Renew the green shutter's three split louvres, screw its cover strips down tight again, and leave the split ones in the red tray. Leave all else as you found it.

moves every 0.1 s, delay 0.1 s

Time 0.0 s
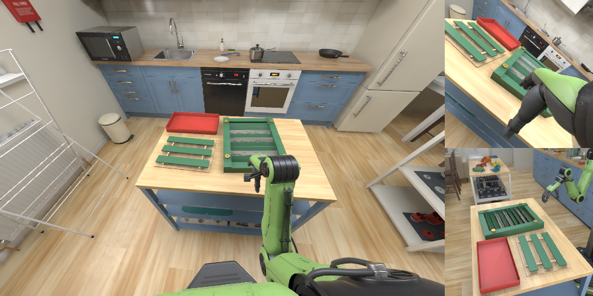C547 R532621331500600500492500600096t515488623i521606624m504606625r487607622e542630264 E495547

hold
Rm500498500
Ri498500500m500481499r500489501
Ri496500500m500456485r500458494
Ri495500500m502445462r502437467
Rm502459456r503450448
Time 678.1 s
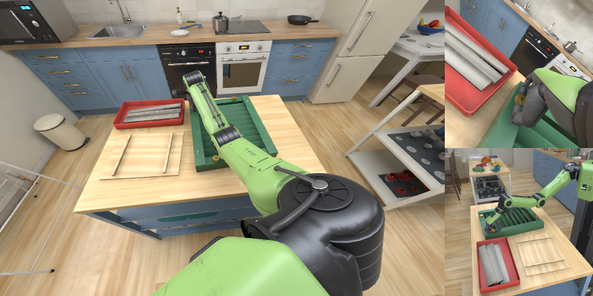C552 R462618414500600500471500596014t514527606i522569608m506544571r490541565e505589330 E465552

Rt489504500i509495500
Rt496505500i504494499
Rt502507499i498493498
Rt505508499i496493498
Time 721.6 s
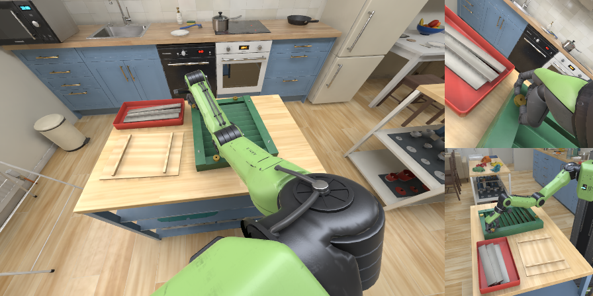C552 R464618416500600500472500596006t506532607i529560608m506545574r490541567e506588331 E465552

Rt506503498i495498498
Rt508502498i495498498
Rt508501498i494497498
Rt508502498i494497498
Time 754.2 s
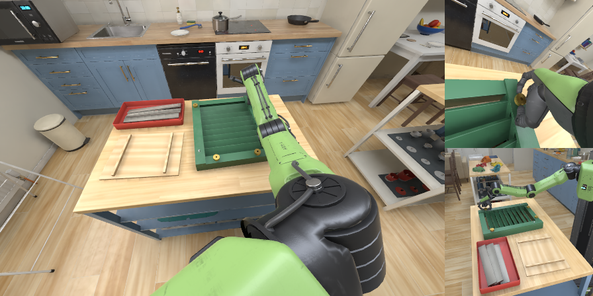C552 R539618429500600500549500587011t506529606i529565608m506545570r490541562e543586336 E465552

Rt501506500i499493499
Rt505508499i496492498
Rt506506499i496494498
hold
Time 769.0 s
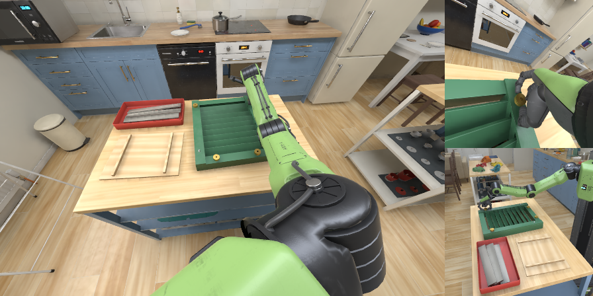C552 R539618429500600500549500587009t503530606i531564608m506544571r490541564e543586336 E465552

Rt505508499i496493499
Rt506506499i496494498
Ri497496499
Rt505503499i496497499
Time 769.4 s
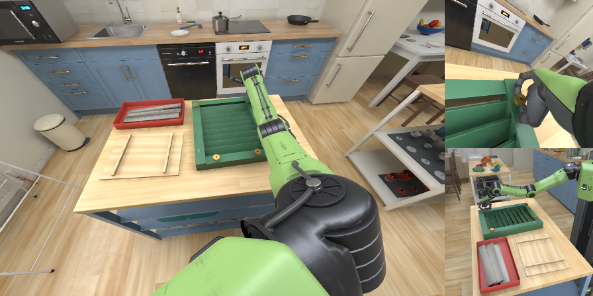C552 R539617429500600500549500587004t506534606i528560608m506544571r490541564e543586336 E465552

Rt506502498i496497498
Rt507502498i495497498
Rt508502498i495497498
Rt508502498i494496498
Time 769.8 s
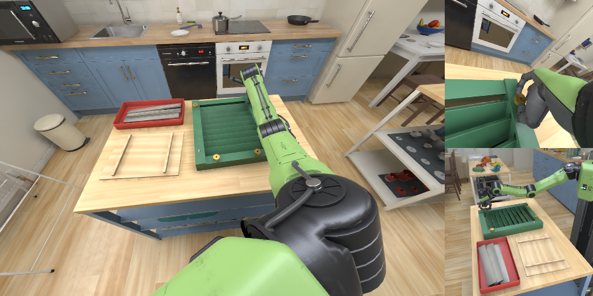C552 R539617429500600500549500587007t511533607i524564609m506544571r490541564e543586336 E465552

Rt507502498i495495498
Rt506503497i496495497
Rt503498499i498500499
Rt502497499i499503499
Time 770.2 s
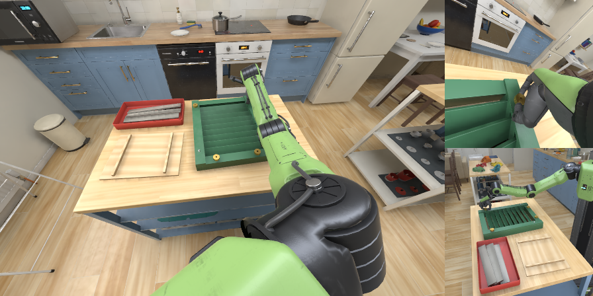C552 R539617429500600500549500587010t517530606i518565608m506544571r490541564e543586336 E465552

Rt501496500i500504500
Rt498498500i502503500
Rt493500500i507501500
Rt488502500i511497500
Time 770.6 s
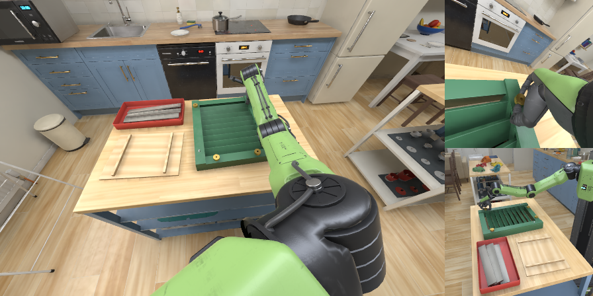C552 R539618429500600500549500587015t515527606i520569608m506544571r490541564e543586336 E465552

Rt488503500i511495500
Rt493504500i507495500
Rt499505499i501494499
Rt503507499i496493498
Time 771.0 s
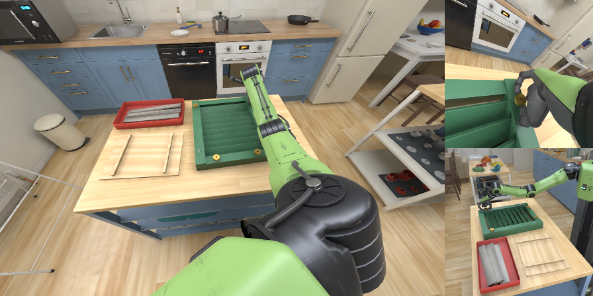C552 R539618429500600500549500587007t504532606i531563608m506544571r490541564e543586336 E465552

Rt504507499i495493498
Rt505504499
Rt505503499i497497499
Rt506502498i496497498
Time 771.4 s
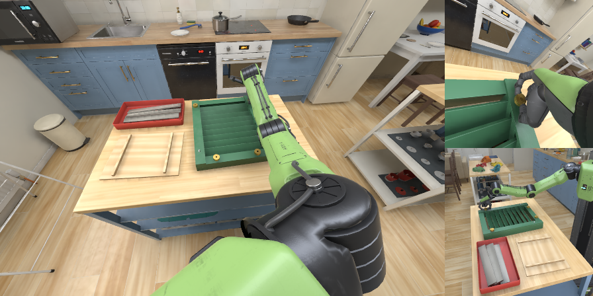C552 R539617429500600500549500587004t507534606i528561608m506544571r490541564e543586336 E465552

Rt506502498i495498498
Rt508502498i495497498
Rt508502498i495496498
Rt508502498i495496498
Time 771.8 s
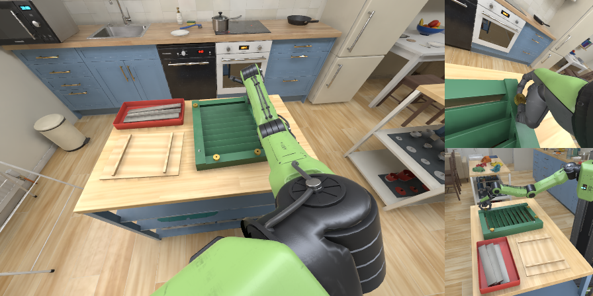C552 R539617429500600500549500587007t512532607i523564609m506544571r490541564e543586336 E465552

Ri495495498
Rt505503498
Rt502498499i499501499
Rt501497499i500504499
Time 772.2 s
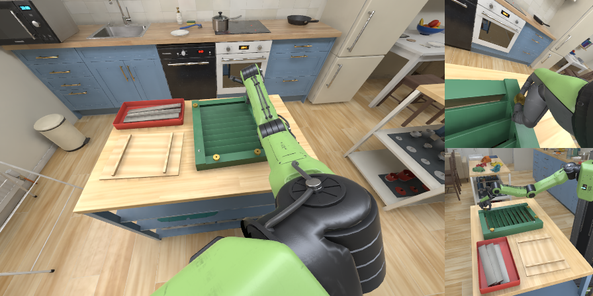C552 R539617429500600500549500587010t517530607i517565608m506544571r490541564e543586336 E465552

Rt499497499i501504499
Rt495498500i505502500
Rt490500500i509499500
Rt488502500i512496500
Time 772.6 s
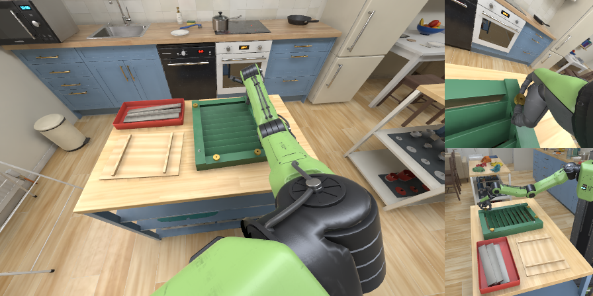C552 R539618429500600500549500587014t512527606i523568608m506544571r490541564e543586336 E465552

Rt491504500i509495500
Rt496505500i503494500
Rt502507499i498493499
Rt504508499i495493499
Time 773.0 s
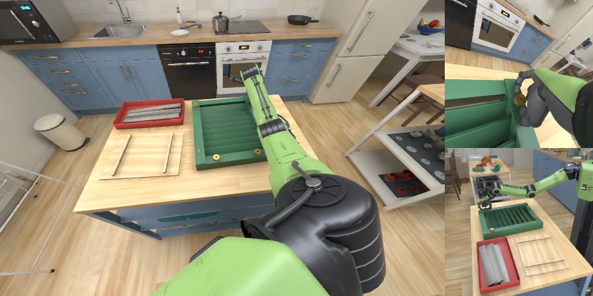C552 R539618429500600500549500587005t505533606i530561607m506544571r490541564e543586336 E465552

Rt505505499
Rt505503499
Rt506502499i497497498
Rt506502499i495497498
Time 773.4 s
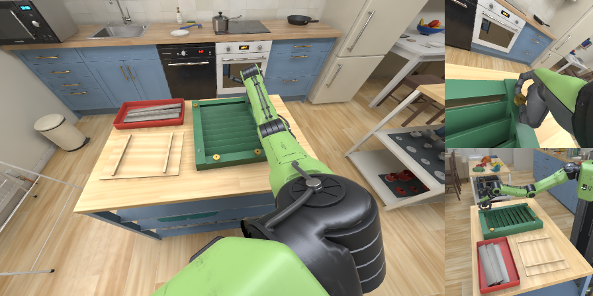C552 R539617429500600500549500587004t507534606i528561608m506544571r490541564e543586336 E465552

Rt507502498i495498498
Rt507502498i494497498
Rt508502497i495496497
Rt507502497i495495497
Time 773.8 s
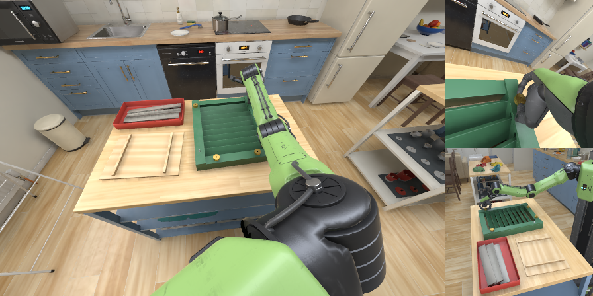C552 R539617429500600500549500587008t513532607i521565609m506544571r490541564e543586336 E465552

Rt506503497
Rt502498499i498500499
Rt501497500i499503500
Rt501496500i500504500
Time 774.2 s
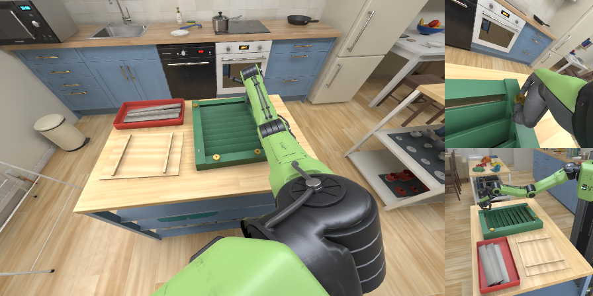C552 R539618429500600500549500587011t517529606i517566608m506544571r490541564e543586336 E465552

Rt497498500i503503500
Rt492500500i508500500
Rt488502500i512497500
Rt489503500i511495500
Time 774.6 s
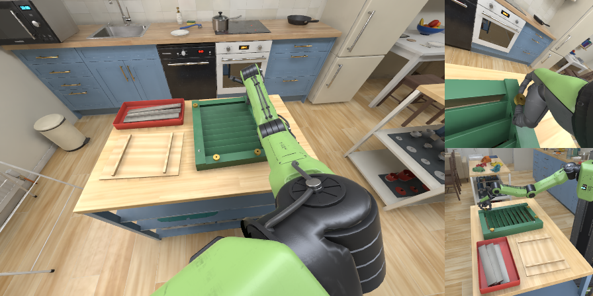C552 R539618429500600500549500587013t510528606i525568608m506544571r490541564e543586336 E465552

Rt494504499i505495499
Rt500506499i499494499
Rt504507499i496493498
Rt506506500i496494499
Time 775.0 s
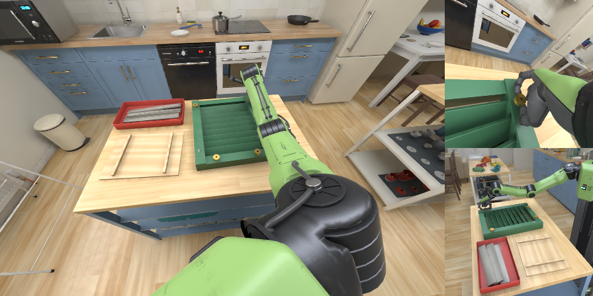C552 R539618429500600500549500587004t505534606i529561607m506544571r490541564e543586336 E465552

hold
Rt505503499i496496499
Rt506502498i496497498
Rt507502498i495497498
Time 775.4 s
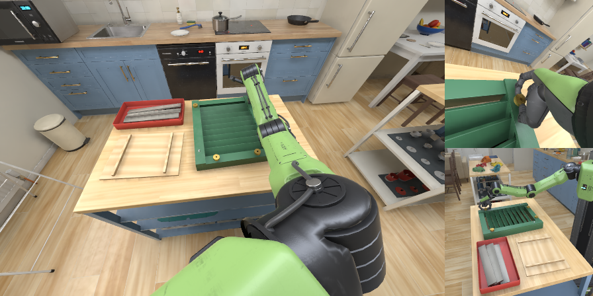C552 R539617429500600500549500587005t508533607i527562608m506544571r490541564e543586336 E465552

Rt508502498i495497498
Rt508502498i495496498
Rt507503497i495496497
Rt506503497i496495497
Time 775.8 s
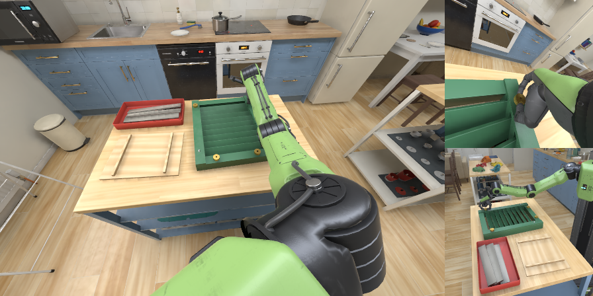C552 R539617429500600500549500587008t514532607i521565609m506544571r490541564e543586336 E465552

Rt503498499i497500499
Rt502497499i499502499
Rt502496500i500504500
Rt500498500i502503500
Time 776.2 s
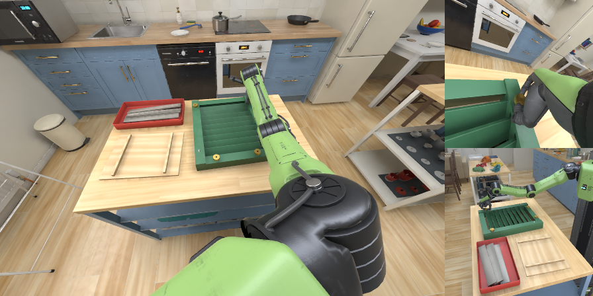C552 R539618429500600500549500587013t518528606i518567608m506544571r490541564e543586336 E465552

Rt494499500i506501500
Rt489501500i510498500
Rt487503500i511496500
Rt491504500i507495500
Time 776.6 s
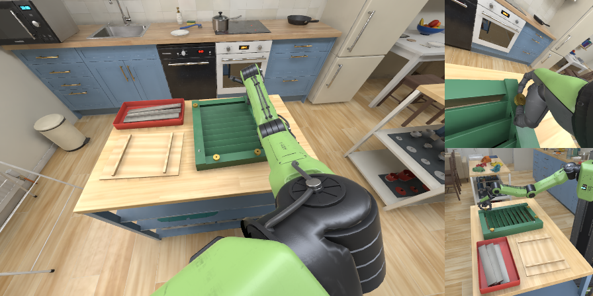C552 R539618429500600500549500587013t507528606i528567608m506544571r490541564e543586336 E465552

Rt498505499i502494499
Rt503507499i497493499
Rt505507499i496493499
Rt505505500
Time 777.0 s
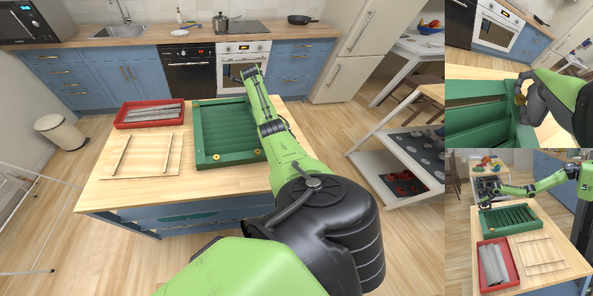C552 R539617429500600500549500587004t505534606i529560608m506544571r490541564e543586336 E465552

Rt505503499i497497498
Rt506503499i496497498
Rt507502498i495497498
Rt507502498i494498498
